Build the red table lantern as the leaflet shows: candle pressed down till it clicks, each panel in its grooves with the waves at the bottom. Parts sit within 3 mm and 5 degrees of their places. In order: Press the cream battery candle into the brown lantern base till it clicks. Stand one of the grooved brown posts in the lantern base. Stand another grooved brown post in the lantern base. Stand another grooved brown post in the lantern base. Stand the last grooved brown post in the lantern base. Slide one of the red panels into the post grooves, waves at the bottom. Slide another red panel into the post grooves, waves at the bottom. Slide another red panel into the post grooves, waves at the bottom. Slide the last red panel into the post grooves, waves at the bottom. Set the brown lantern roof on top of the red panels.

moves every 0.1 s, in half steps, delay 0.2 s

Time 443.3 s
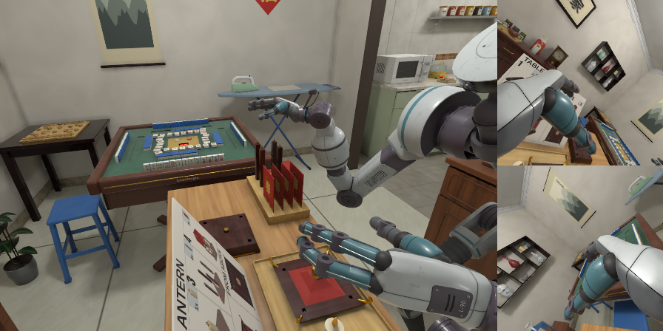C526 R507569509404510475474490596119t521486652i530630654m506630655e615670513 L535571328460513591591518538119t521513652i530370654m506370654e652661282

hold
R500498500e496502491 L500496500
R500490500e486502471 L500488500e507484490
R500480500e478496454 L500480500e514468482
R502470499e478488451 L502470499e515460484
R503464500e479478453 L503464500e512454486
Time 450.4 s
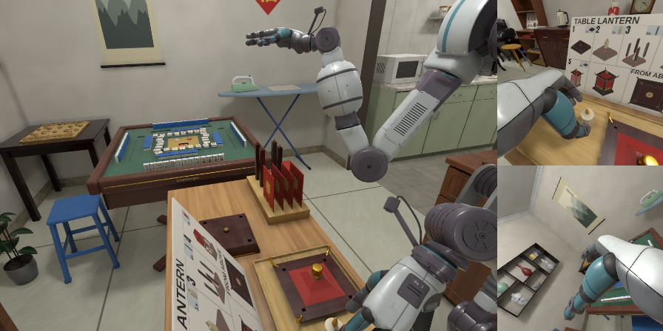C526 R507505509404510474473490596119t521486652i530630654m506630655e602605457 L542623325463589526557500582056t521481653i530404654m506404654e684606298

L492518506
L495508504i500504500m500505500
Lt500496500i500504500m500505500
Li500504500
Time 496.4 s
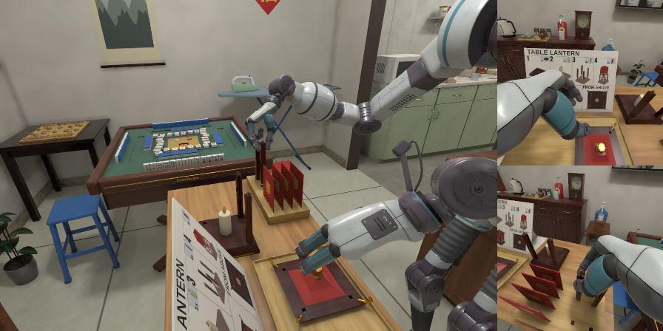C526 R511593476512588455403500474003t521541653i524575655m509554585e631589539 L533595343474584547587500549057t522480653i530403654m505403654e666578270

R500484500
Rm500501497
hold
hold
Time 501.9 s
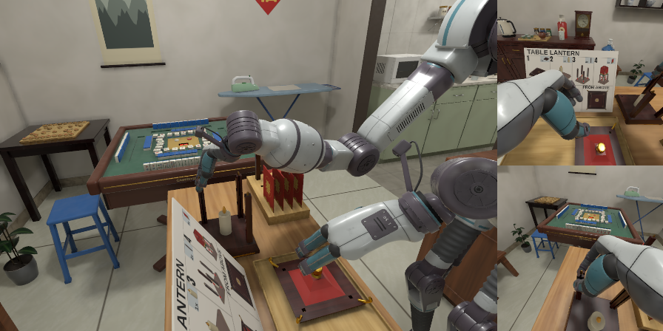C526 R461602421455589490481501598003t521541653i524575655m509555579e586593449 L533595343474584547587500549057t522480653i530403654m505403654e666578270

R500508500t500502500i500498500m500501500
Rt499500500i500501500m500499500
Rt500499500m500499501
Ri500501500
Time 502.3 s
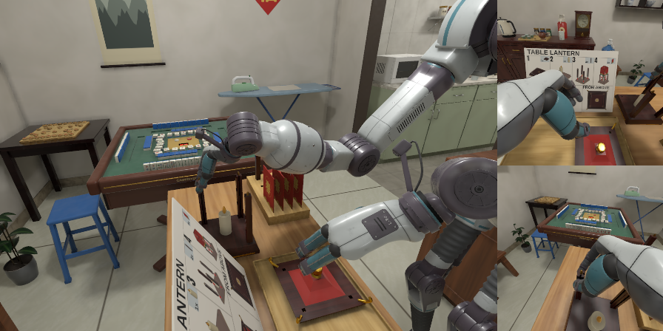C526 R461603421455589490481501598005t522541653i524576655m509556579e586593449 L533595343474584547587500549057t522480653i530403654m505403654e666578270

Rt500499500i500501500
Rt500497500i500503500
Rt500493500i499507500m500500502
Rt500491500i499508500m500497505
Ri499506500m500499509
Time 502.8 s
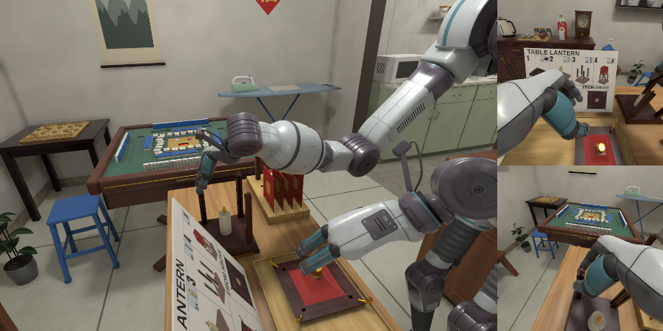C526 R461603421455589490481501598007t521539653i524578655m509555580e586593449 L533595343474584547587500549057t522480653i530403654m505403654e666578270

hold
Rm499502507
Ri500501500m499500503
Rm500500503
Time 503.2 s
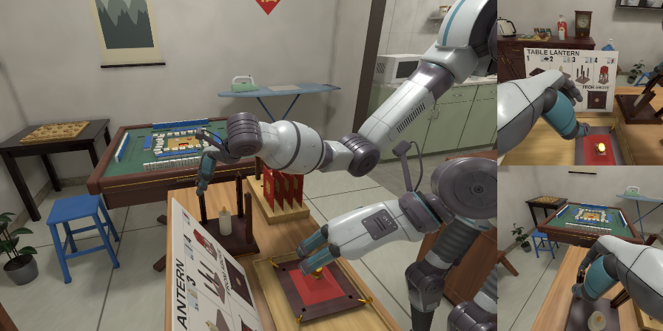C526 R461603421455589490481501598019t521530653i523586655m509553588e586593449 L533595343474584547587500549057t522480653i530403654m505403654e666578270

Rm500501502
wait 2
R504472502
R510444503
R512426506500498500500
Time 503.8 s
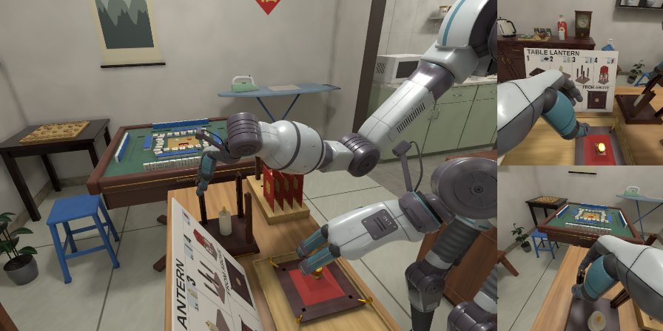C526 R461603421455589490481501598020t521530653i523587655m509555593e586593449 L533595343474584547587500549057t522480653i530403654m505403654e666578270

R517430512500494500500e487492520
R521452532500482500500
R529480551502470499500
R533496560500464500500
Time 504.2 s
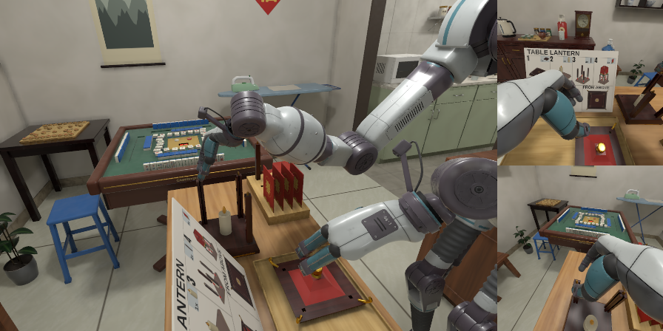C526 R464589422455589489479501598021t521530653i523587655m509555593e584591451 L533595343474584547587500549057t522480653i530403654m505403654e666578270

R533498560498462501500
R533500560500462500500
R533500560500464500500
R532502559499464498500e543514593
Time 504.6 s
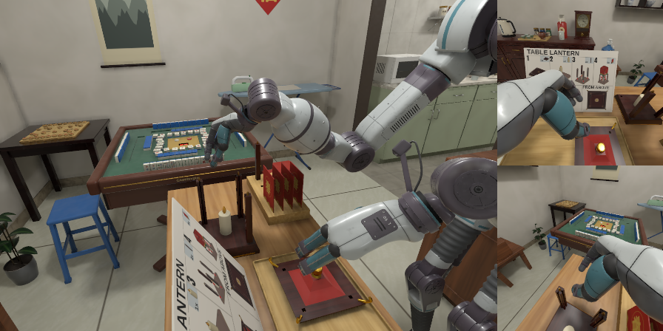C526 R470586433459589479455500589021t521530653i523587655m509555593e591598468 L533595343474584547587500548057t522480653i530403654m505403654e666579270

R532502559499462498500
R531500562498462501500
R533502560498464501500
R532502559499464498500
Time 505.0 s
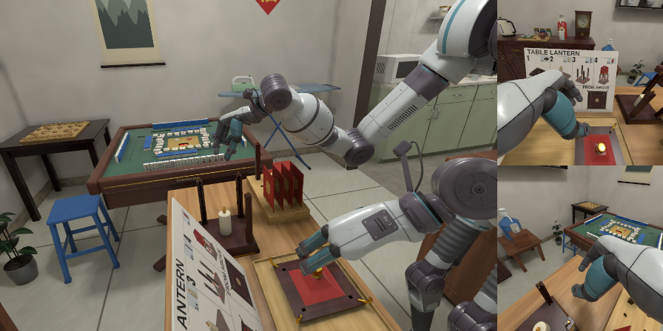C526 R478586445466589469432500573021t521530653i523587655m509555593e600601487 L533595343474584548587500549057t522480653i530403654m505403654e666578270

R532500559499462498500
R530500560497462500500
R530502560497464500500
R530500560497464500500
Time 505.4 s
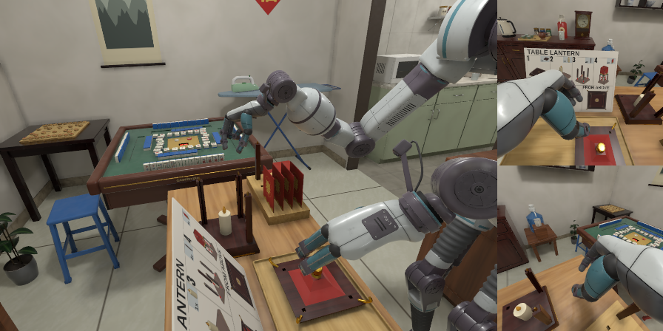C526 R486586458476589461414500552021t521530653i523587655m509555593e610600506 L533595343474584547587500549057t522480653i530403654m505403654e666578270

R532500559497464500500
R532500559499464498500
R529502558499462498500
R529500558498462501500
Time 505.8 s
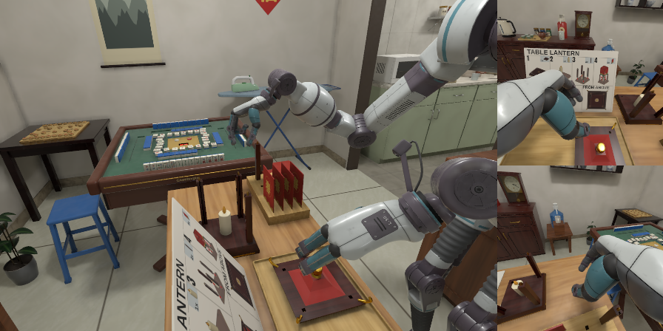C526 R493586470488589455404500527021t521530653i523587655m509555593e618596522 L533595343474584548587500549057t522480653i530403654m505403654e666578270

R529502558497464500500
R529502558499464498500
R529502556499466498500
R524502545499472498500
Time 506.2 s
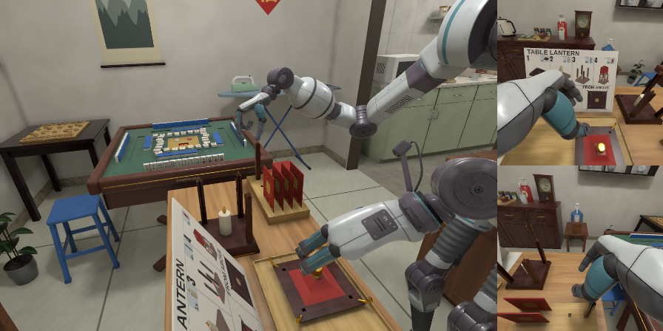C526 R500586482500589453400499499021t521530653i523587655m509555593e625590534 L533595343474584547587500549057t522480653i530403654m505403654e666578270

R517502532499478498500
R510500520499486498500
R504500512
hold
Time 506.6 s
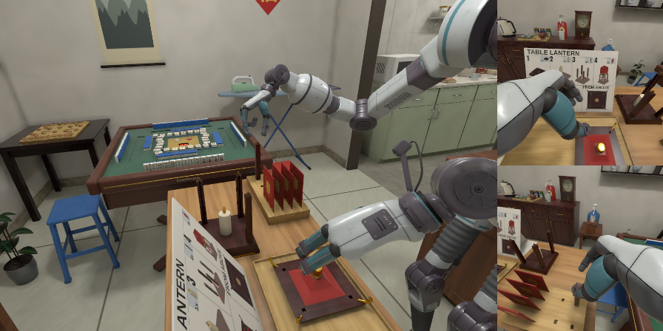C526 R506586492510588454403499477021t521530653i523587655m509555593e627585541 L533595343474584547587500549057t522480653i530403654m505403654e666578270

R500502500
hold
hold
R500516497
R502532496
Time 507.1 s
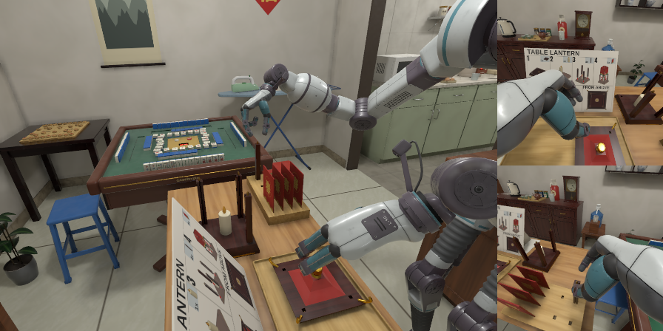C526 R507586493512588454403500475021t521530653i523587655m509555593e627585542 L533595343474584547587500549057t522480653i530403654m505403654e666578270

R502544493
R502546493
R501544494
R501538494t500501500i500498500
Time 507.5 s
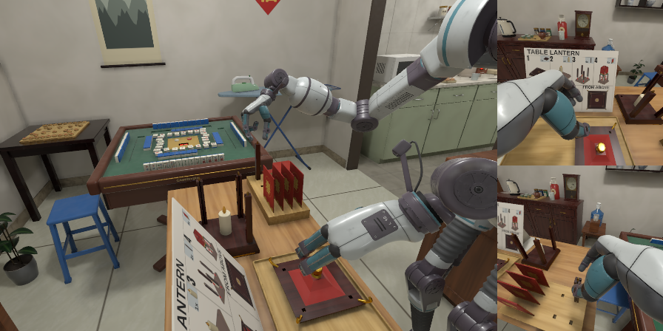C526 R507592492512588454403500475021t521530653i523587655m509555593e629587540 L533595343474584547587500549057t522480653i530403654m505403654e666578270

R501528494t500504500i500495500
R500518497
R502508499t500504500i500495500
Rt500503500i501495500
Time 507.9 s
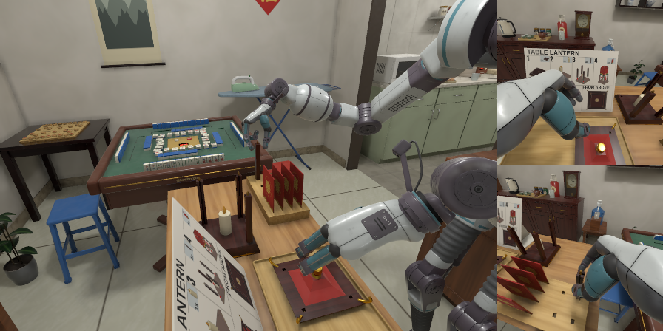C526 R507600491512588454403500475018t521531653i523585655m509555593e631590538 L533595343474584547587500549057t522480653i530403654m505403654e666578270

R500500500t500503500i501495500
Rt500503500i501495500
Rt500504500i500495500
Ri500495500
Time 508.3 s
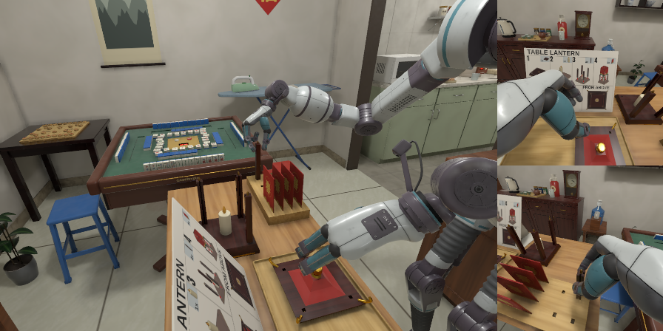C526 R507601491512588454403500475011t521535653i524578655m508555593e632590538 L533595343474584547587500549057t522480653i530403654m505403654e666578270

Rt500504500i500495500
Rt500501500i500498500
Rt500504499i501495498m500500498
Rt501508498i502492497m500499496
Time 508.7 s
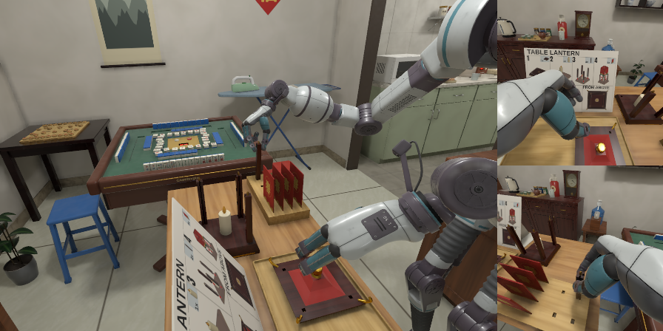C526 R507601491512588454403500475006t522538653i524574655m508555593e632590538 L533595343474584547587500549057t522480653i530403654m505403654e666578270

R500500500t501509497i502491497
R500490500t501510497i501491497m500500496
R500480500m500500496
R500470500t501509498m500500496
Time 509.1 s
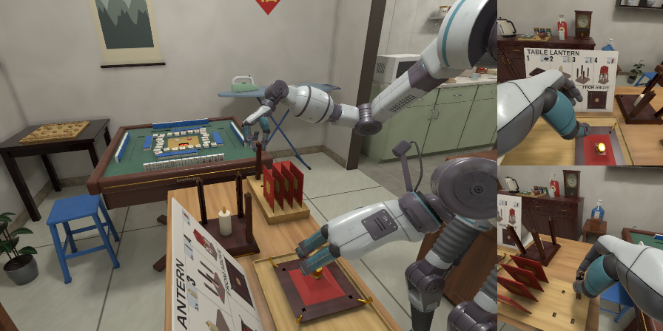C526 R507601491512588454403500475004t522539653i525573655m508554589e632590538 L533595343474584547587500549057t522480653i530403654m505403654e666578270

R500462500m500500496
R500454500
R500454500m500500496
R500468500
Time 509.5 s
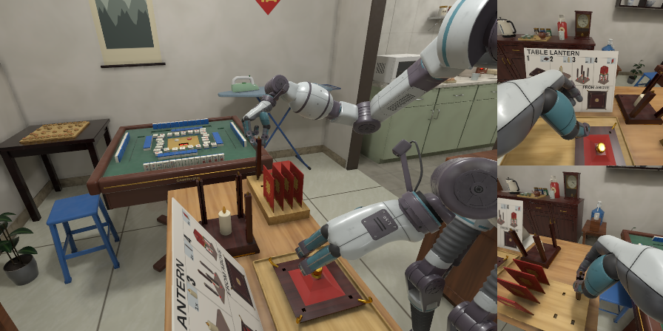C526 R507595491512588454403500475004t521539653i524573655m509554585e630588539 L533595343474584547587500549057t522480653i530403654m505403654e666578270

R498486501m500500497
R500496500m500501498
hold
hold
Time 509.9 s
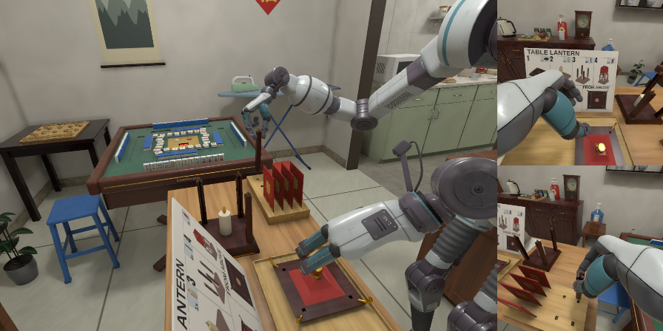C526 R507588491512588454403500475004t521539653i524573655m509554581e628586541 L533595343474584547587500549057t522480653i530403654m505403654e666578270

hold
R485498474
R471496444
R459494423502502499500e448508464
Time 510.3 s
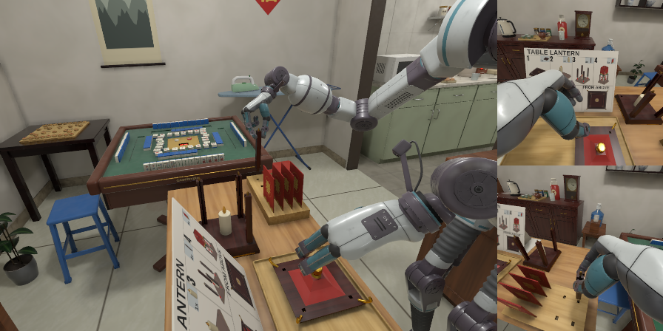C526 R507588491512588454403500475005t521539653i524573655m509555579e628586541 L533595343474584547587500549057t522480653i530403654m505403654e666578270

R453494411
R451492405500502500500
R452492406
R453492408
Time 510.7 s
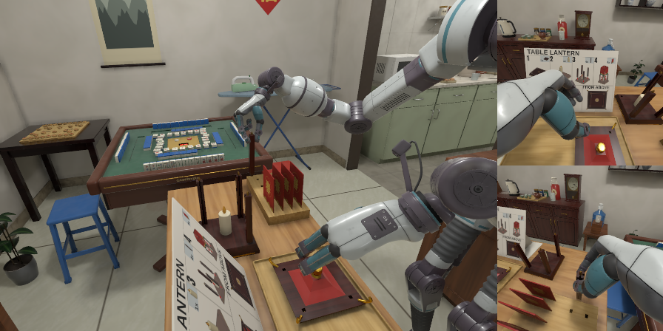C526 R499587475513588455403501476005t521539653i524573655m509555579e617587534 L533596343474584547587500549057t522480653i530403654m505403654e666579270

R453492405501504502500
R451492405
R451492405500502500500
R452492406500502500500
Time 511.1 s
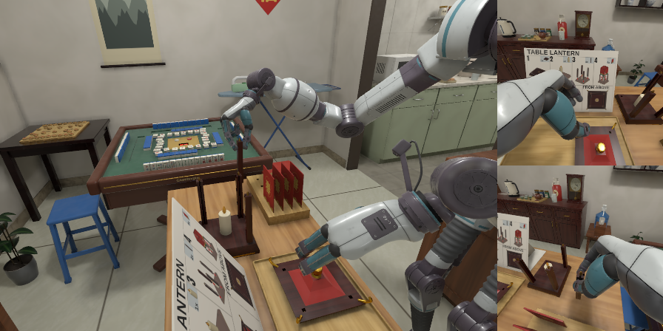C526 R489585455512588455403502477005t521539653i524573655m509555579e603587522 L533595343474584547587500549057t522480653i530403654m505403654e665579270

R452492406
R452494406501504502500
R452494406
R453494405
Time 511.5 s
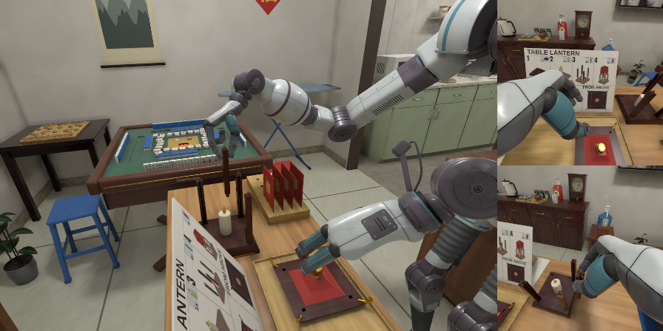C526 R478584434513588455403502478005t521539653i524573655m509555579e590585508 L533595343474584547587500549057t522480653i530403654m505403654e665579270

R455496404498504501500
R465510404500504500500
R479528406
R498542414
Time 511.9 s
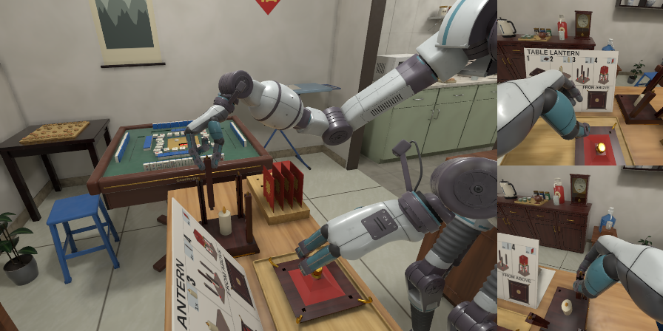C526 R468583413512588455402503480005t521539653i524573655m509555579e579582491 L533595343474584547587500549057t522480653i530403654m505403654e665579270

R510550427500504503500
R511544454
R507532480500502500500
R504518492t502510498m500501499
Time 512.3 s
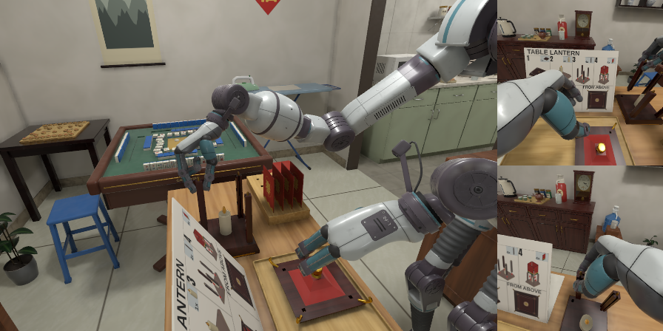C526 R466591395511589455402503481005t521539653i524573655m509555579e577584479 L533595343474584547587500549057t522480653i530403654m505403654e666579270

R502510496
R502506499
R500504500
R500504500
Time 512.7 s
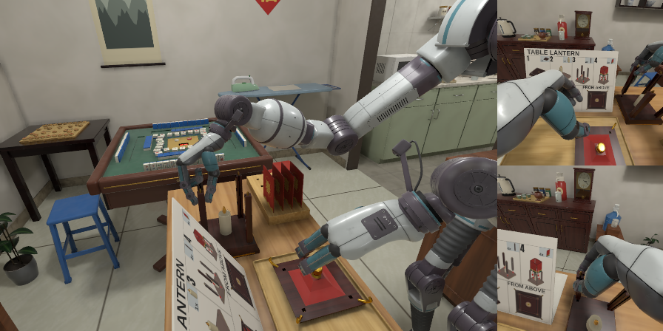C526 R467595392511589455402503482005t521539653i524573655m509556579e579586477 L533595343474584547587500549057t522480653i530403654m505403654e666579270

hold
R500502500
R500502500
hold
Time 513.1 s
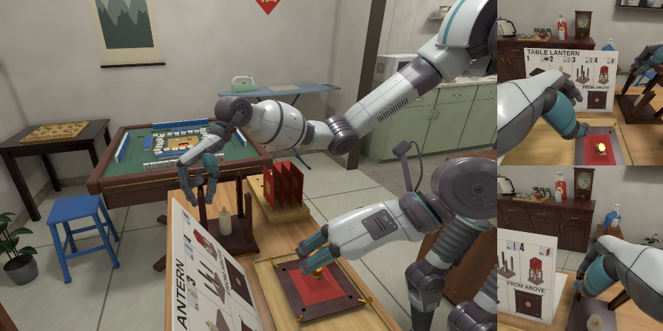C526 R467596392511589455402503482005t521540653i524573655m509556579e579586477 L533595343474584547587500549057t522480653i530403654m505403654e666579270

hold
hold
R504504502
R508510501
hold
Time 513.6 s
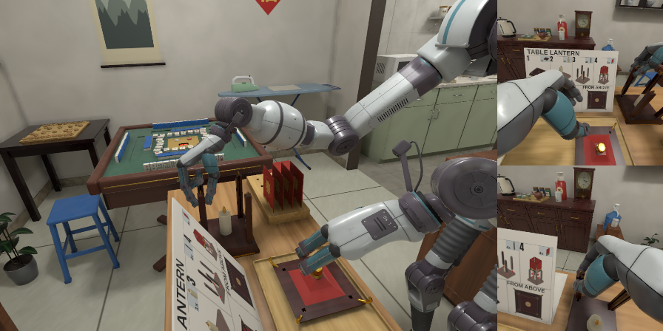C526 R467596391511589455402503482005t521540653i524573655m509556579e579586477 L533595343474584547587500549057t522480653i530403654m505403654e666579270

R503504500
R500504500
R500508500
R500510500
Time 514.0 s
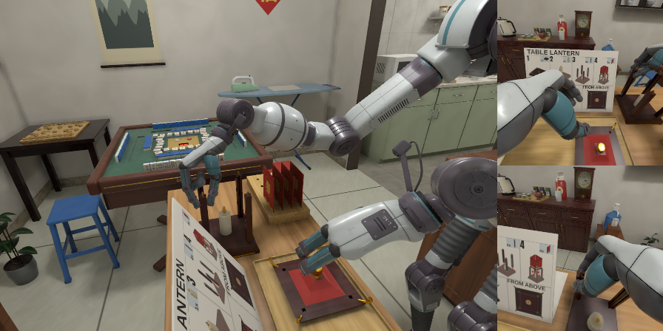C526 R468598392511589455402503482005t521540653i524573655m509556579e580587477 L533595343474584547587500549057t522480653i530403654m505403654e666579270

R500512500
R500514500
R500514500
R500508500
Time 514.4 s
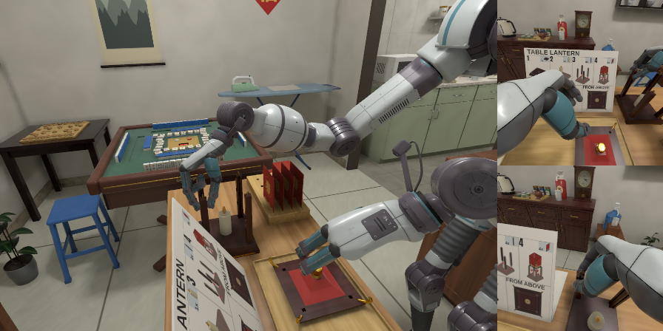C526 R468600392511589455402503482005t521540653i524573655m509556579e581588477 L533595343474584547587500549057t522480653i530403654m505403654e666579270

R500504500
R500500500
hold
hold
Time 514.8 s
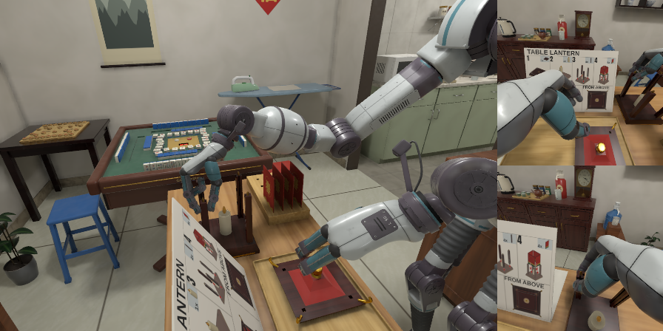C526 R468602392511589455402503482005t522540653i524573655m509556579e581588477 L533595343474584547587500549057t522480653i530403654m505403654e666579270

R500504500
R500506500t502507498i501494498
R500506500t500502499i500498499
Rt500499500i500501500
hold
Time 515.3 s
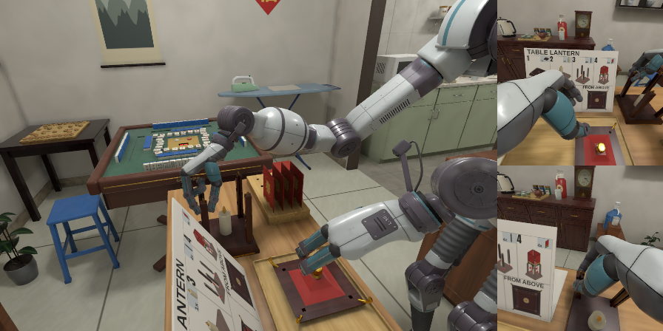C526 R468603392511589455402503482005t522540653i524573655m509556579e582589477 L533595343474584547587500549057t522480653i530403654m505403654e666579270

Rt500499500i500501500
Rt500499500
Rt500497500i500503500
Rt500494500i499508500m500498503
Rt500492500i499511500m500499505
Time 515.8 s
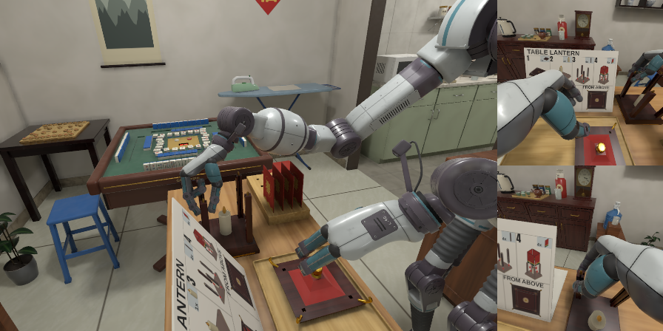C526 R468603392511589455402503482008t522537653i524575655m509556579e582589477 L533595343474584547587500549057t522480653i530403654m505403654e666579270

Ri499508500m500499509
Rt500498500i499504500m500501506
Rm500500507
Rm500499505
